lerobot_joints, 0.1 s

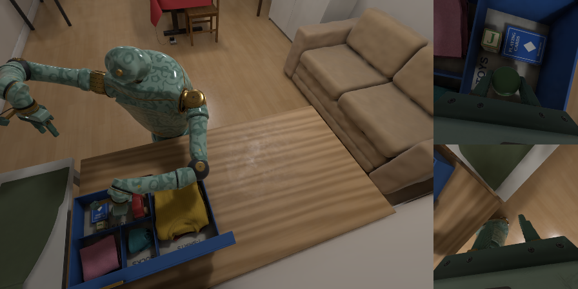R joints 151 68 -101 121 -113 127 10, 453 -308 983, 11 0 -99, 0 -100 0, 54. L joints 95 25 -73 88 102 -91 30, 642 45 797, 22 -34 -92, -84 -54 0, 53. Torso joints 137. Base. Camera 755 485 1677, -53 -11 -84, -26 97 4
{"right_j1.pos": 151.0, "right_j2.pos": 67.6, "right_j3.pos": -101.4, "right_j4.pos": 121.1, "right_j5.pos": -112.5, "right_j6.pos": 126.7, "right_j7.pos": 9.7, "right_grip.pos": 49, "left_j1.pos": 95.0, "left_j2.pos": 24.7, "left_j3.pos": -72.9, "left_j4.pos": 87.6, "left_j5.pos": 101.8, "left_j6.pos": -91.1, "left_j7.pos": 29.7, "left_grip.pos": 49, "t1.pos": 136.6, "forward.pos": 0.0, "left.pos": 0.0, "turn_left.pos": 0.0}

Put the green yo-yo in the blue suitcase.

{"right_j1.pos": 151.0, "right_j2.pos": 67.6, "right_j3.pos": -101.4, "right_j4.pos": 121.1, "right_j5.pos": -112.5, "right_j6.pos": 126.7, "right_j7.pos": 9.7, "right_grip.pos": 49, "left_j1.pos": 94.4, "left_j2.pos": 24.8, "left_j3.pos": -72.9, "left_j4.pos": 87.6, "left_j5.pos": 101.2, "left_j6.pos": -90.6, "left_j7.pos": 29.3, "left_grip.pos": 45, "t1.pos": 136.6, "forward.pos": 0.0, "left.pos": -0.1, "turn_left.pos": 0.0}
